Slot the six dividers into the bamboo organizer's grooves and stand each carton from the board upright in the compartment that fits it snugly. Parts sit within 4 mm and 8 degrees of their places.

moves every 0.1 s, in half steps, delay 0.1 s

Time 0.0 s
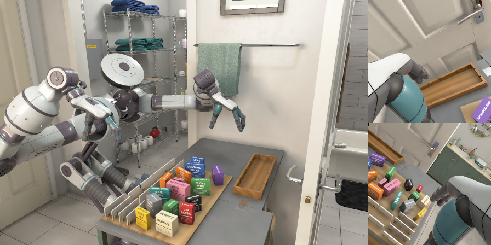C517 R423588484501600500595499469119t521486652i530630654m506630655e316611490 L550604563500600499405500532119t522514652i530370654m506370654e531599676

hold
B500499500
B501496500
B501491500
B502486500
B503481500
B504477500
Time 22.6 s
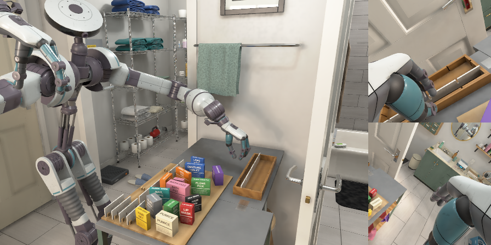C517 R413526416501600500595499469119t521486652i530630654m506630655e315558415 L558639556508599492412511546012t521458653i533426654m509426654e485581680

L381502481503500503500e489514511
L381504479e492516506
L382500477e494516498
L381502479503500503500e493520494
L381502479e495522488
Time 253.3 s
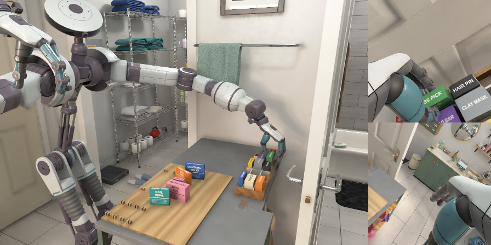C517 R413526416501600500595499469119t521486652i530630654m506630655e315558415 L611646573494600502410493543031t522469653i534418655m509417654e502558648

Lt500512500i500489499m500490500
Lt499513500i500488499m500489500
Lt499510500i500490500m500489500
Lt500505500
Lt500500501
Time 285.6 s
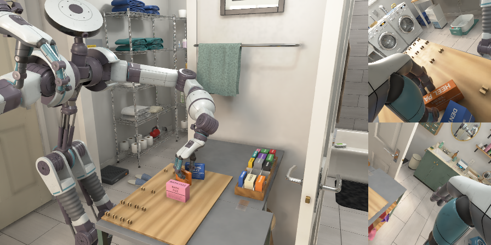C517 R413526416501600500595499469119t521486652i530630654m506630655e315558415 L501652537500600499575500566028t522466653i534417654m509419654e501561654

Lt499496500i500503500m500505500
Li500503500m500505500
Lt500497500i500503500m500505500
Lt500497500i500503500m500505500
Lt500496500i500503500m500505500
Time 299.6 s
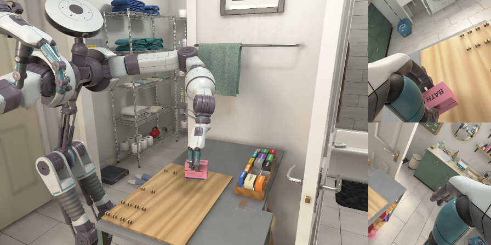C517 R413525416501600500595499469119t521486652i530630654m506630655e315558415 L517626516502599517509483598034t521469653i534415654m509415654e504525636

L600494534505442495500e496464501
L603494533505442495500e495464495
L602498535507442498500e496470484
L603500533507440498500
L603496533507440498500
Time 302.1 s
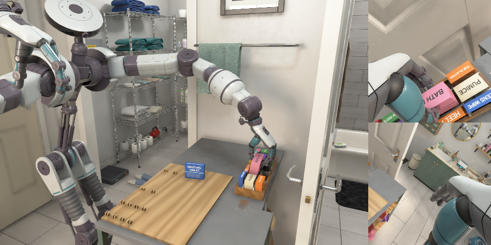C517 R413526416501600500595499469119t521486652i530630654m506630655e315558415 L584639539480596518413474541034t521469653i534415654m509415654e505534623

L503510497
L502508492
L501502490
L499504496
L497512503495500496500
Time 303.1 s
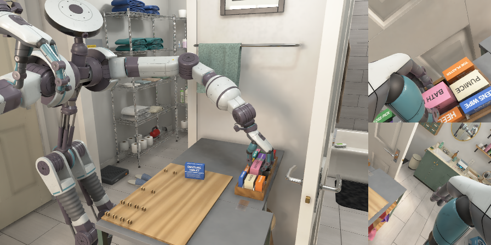C517 R413526416501600500595499469119t521486652i530630654m506630655e316558415 L583647540489599506411488544034t521469653i534415654m509415654e505539634

hold
hold
hold
Lt501491498i500505499m500505498
Lt500499500i500501500m500501500
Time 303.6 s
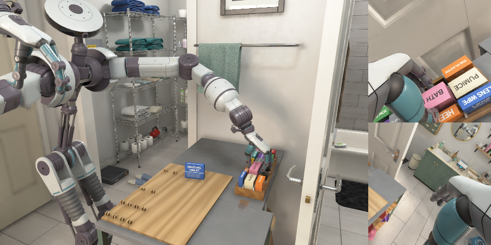C517 R413526416501600500595499469119t521486652i530630654m506630655e316558415 L583647540489599505411488544034t520469653i534415654m509414654e505539634

Lt500501500i500499500m500499500
hold
Lt500501500i500499500m500499500
Li500499500
Lt500504500i500496500m500496500
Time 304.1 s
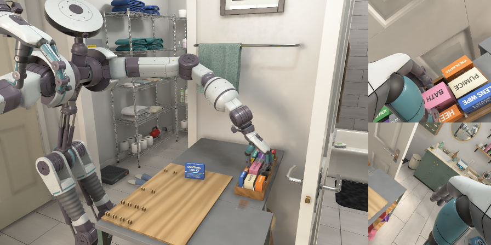C517 R413526416501600500595499469119t521486652i530630654m506630655e316558415 L583647540489599505411488544038t520471653i534412655m509412655e505539634

Lt500505500i500496500
Lt500506500i500498500
Lt501504500
L502494501
L500480500
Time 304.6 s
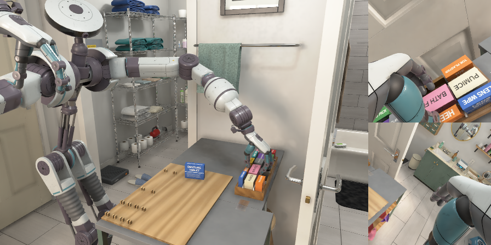C517 R413526416501600500595499469119t521486652i530630654m506630655e316558415 L583647540489599505411488544047t521476653i534409655m509408655e505539634

L496460501501502498500t500500501
L487440503500504500500t500499501
L465438505500512500500i500499500e494454536
L433448510499528502500e491456556
L407466514501544502500e489468570
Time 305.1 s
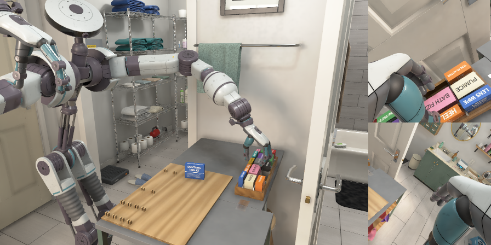C517 R413526416501600500595499469119t521486652i530630654m506630655e315558415 L576634541491599506415489552047t521476654i534408655m509408655e504529642

L396482517501556502500e488484573
L394494516501562504500e487496569
L399494513499564504500e487504563
L401500514501564504500e489516555
L401504514501564504500e489522549
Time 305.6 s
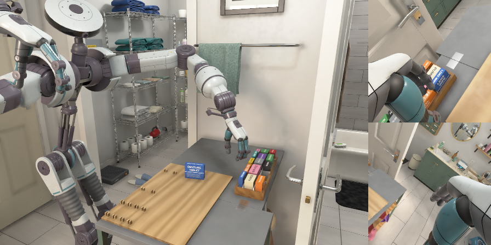C517 R413526416501600500595499469119t521486652i530630654m506630655e316558415 L552631545495599510448489585047t521476654i534408655m509408655e501528659

L399502513501564504500e490524543
L398500515501562504500e489524539
L394510516501562504500e491530533
L394512516501558504500e492526527
L401522514501550504500e495526517
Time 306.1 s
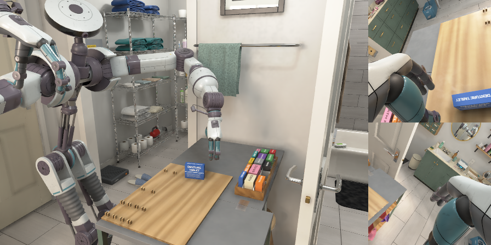C517 R413525416501600500595499469119t521486652i530630654m506630655e315558415 L527631548502599513500487599047t521476654i534408655m509408655e498533669

L415534514503536505500e499526510
L442538509501522502500e499522504
L467540505501510502500e501522498
L489526501e501514496
L498516499e501510496
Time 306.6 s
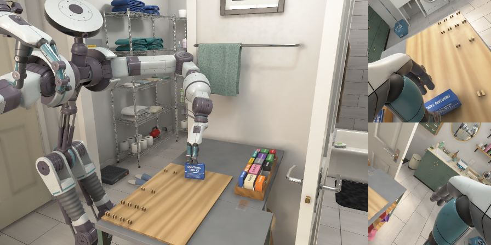C517 R413525416501600500595499469119t521486652i530630654m506630655e315558415 L511639551504599513523486596047t521476654i534408655m509408655e498538670

Le501504498
hold
hold
hold
L501506502t500498500i500501500m500502500
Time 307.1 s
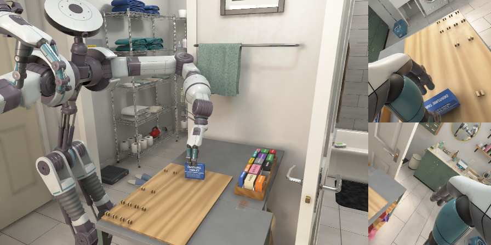C517 R413526416501600500595499469119t521486652i530630654m506630655e315558415 L511641551503599513523486596047t521476654i534408655m509408655e498538669

L501514502498500499500t500497499m500502499
L501528502t501493499i499503500m500504499
L500538500t500499500i500501500m500501500
L500534500t500502500i500501500
L500522500m500499500e504506495
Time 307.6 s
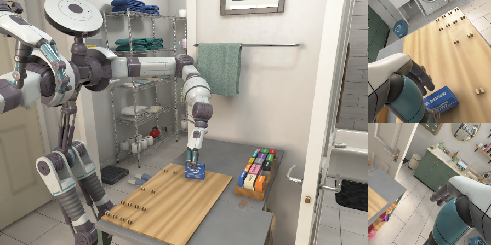C517 R413526416501600500595499469119t521486652i530630654m506630655e315558415 L511647551503599513523487597041t522472653i534410655m509411655e498543669

Lm500499500
hold
hold
L500500500
Lt500499500i500502500m500502500
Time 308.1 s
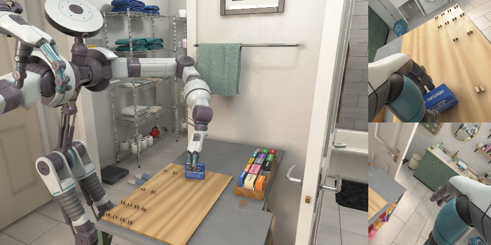C517 R413526416501600500595499469119t521486652i530630654m506630655e316558415 L511648551503599513523487597043t521474653i534410655m509410654e498542669

Lt500496500i500505500m500505500
Lm500505500
Lt500496500i500505500m500505500
Lt500497500i500505500m500505500
Lt500497500i500505500m500505500
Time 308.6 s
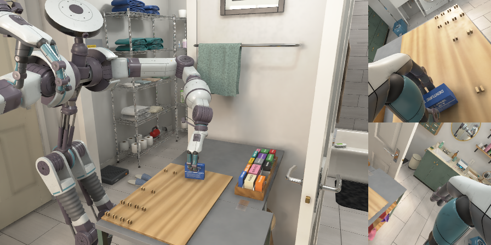C517 R413526416501600500595499469119t521486652i530630654m506630655e316558415 L511648551503599513523487597033t522470653i534417655m509417654e498542669

Lt500497500i500505500m500505500
Lt500496500i500505500m500505500
Lt500497499i500501499m500501499
Lt501490498i499503499m500503498
Lt501484496i499506498m499506497
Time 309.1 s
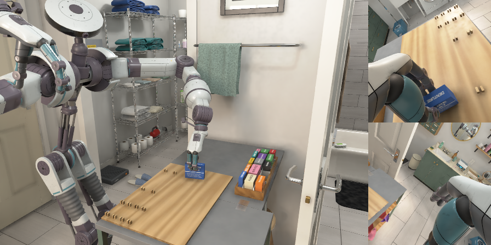C517 R413526416501600500595499469119t521486652i530630654m506630655e316558415 L511648551503599513523487597027t522468653i534421655m509421655e498543669

Lt501484496i499508498m499508497
L500498500t501484496i499510497m499509497
L500484500
L502466499
L509438496500498500500
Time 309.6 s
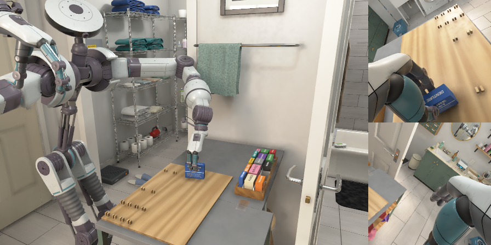C517 R413526416501600500595499469119t521486652i530630654m506630655e316558415 L512645551503599513523487597024t522466653i534421654m509421654e498541669

L522422496499494502500e496460507
L550418491501480502500
L581428485501466502500
L599450480501454502500e506470479
L612464479499448502500e508470471
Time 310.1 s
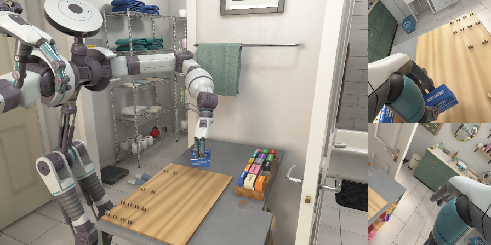C517 R412526416501600500595499469119t521486652i530630654m506630655e315558415 L523628549499599513506487599024t522466653i534421654m509421654e498532668

L616476478499442502500e510472463
L616486480499438502500e512476456
L616494480500436500500e512480449
L618496479500436500500e512480443
L618496479498436499500e514484435
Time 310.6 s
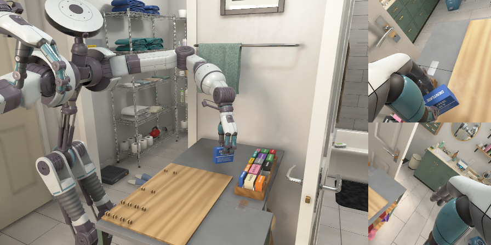C517 R413525416501600500595499469119t521486652i530630654m506630655e315558415 L555623543488599509451486586024t522466653i534422654m509422654e501527656

L617504481499438498500e514490429
L618502479499442498500e513498425
L616500478499446498500e512504418
L605508481499454498500e510516420
L592510484501464498500e506522427
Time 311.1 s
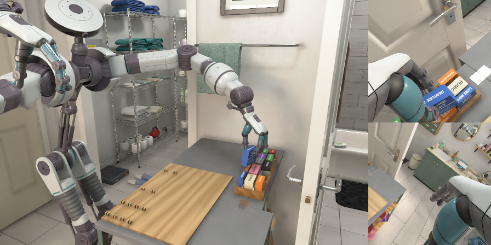C517 R413526416501600500595499469119t521486652i530630654m506630655e316558415 L584625538483599501417485553024t522466653i534422654m509422654e505528637

L563512489501478496500
L533522495501490496500
L513514497
hold
hold
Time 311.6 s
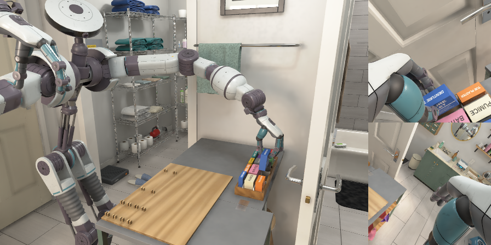C517 R413526416501600500595499469119t521486652i530630654m506630655e316558415 L593627536485599499411486544024t522466653i534422654m509422654e505532629

hold
L500508500498500493500
L498516499495500488500
L498528499496500491500
L498532499
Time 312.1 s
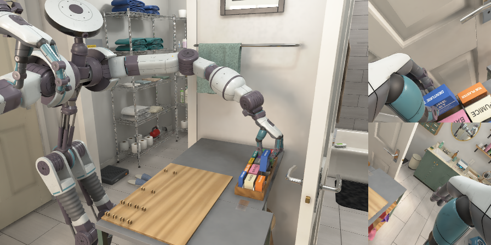C517 R413526416501600500595499469119t521486652i530630654m506630655e316558415 L593630536490599497411492544024t522466653i534422654m509422654e505532631

L498538499e501516488
L500538500
L501526498
L500520500
L501510504
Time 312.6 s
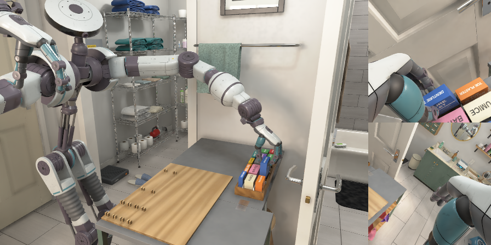C517 R413526416501600500595499469119t521486652i530630654m506630655e315558415 L593638536490599497411492545024t522466653i534422654m509422654e505536629

L500506506
L500504506
L497506503
L496510501502500499500
L495514496505500497500e501510496
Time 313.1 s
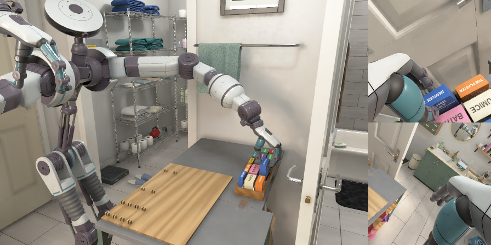C517 R413526416501600500595499469119t521486652i530630654m506630655e315558415 L593640537491600498411493544024t522466653i534422654m509422654e505537630

L496522491507500496500e501520488
L497530489510500494500e500522477
L499520489
hold
hold
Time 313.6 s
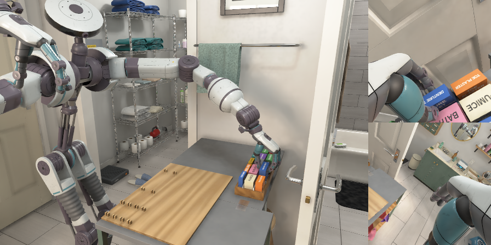C517 R413526416501600500595499469119t521486652i530630654m506630655e315558415 L592645535493600503411493544024t522466653i534422654m509422654e505541626

hold
Lt500488497i499507498m500506497
Lt500496499i500502499m500502499
Lt500501500i500499500m500499500
hold
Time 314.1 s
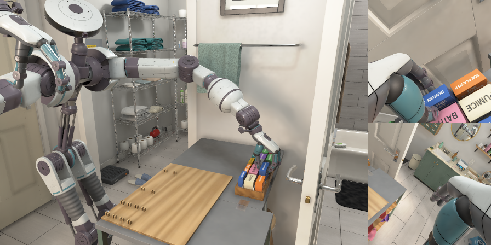C517 R413526416501600500595499469119t521486652i530630654m506630655e315558415 L592645535493600503411493544026t522467653i534420654m509420654e505541626

Lt500501500i500499500m500499500
Lt500501500
Lt500503500i500497500m500497500
Lt500505500i500496500m500496500
Lt500505500
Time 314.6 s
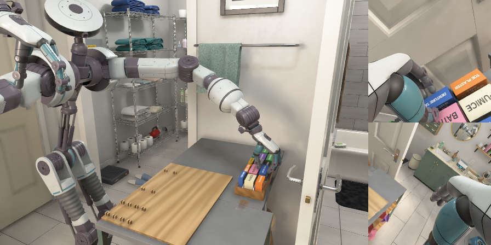C517 R413526416501600500595499469119t521486652i530630654m506630655e315558415 L592645535493600503411493544033t521470653i534417654m509417655e505541626

Lt500504500m500499500
L500498500
L500486500t500501500
L500466500t500499500i500499500m500498500
L499440502t500497500i500498500
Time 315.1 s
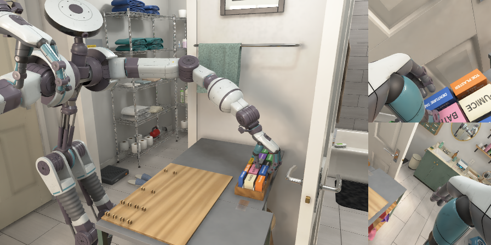C517 R413526416501600500595499469119t521486652i530630654m506630655e315558415 L592642535494600503411493544038t521473653i534415654m509415655e505539627

L493422504e498448520
L473412513e496430538
L449414525t500500501
L425438539
L409458545
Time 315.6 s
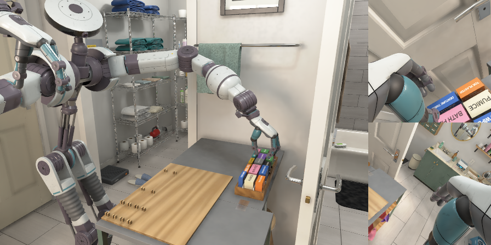C517 R413526416501600500595499469119t521486652i530630654m506630655e315558415 L585624539494600503411494544037t521471653i534413654m509414655e504523640

L399478549e484476593
L399486549e480486594
L408494547
L420488540501500502500
L438496528
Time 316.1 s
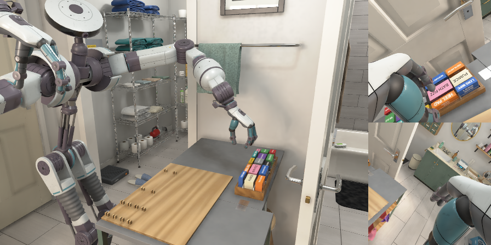C517 R413525416501600500595499469119t521486652i530630654m506630655e315558415 L562618551495600503410494544037t521471654i534413654m509414655e499518662

L460500518
L483500510
hold
hold
hold
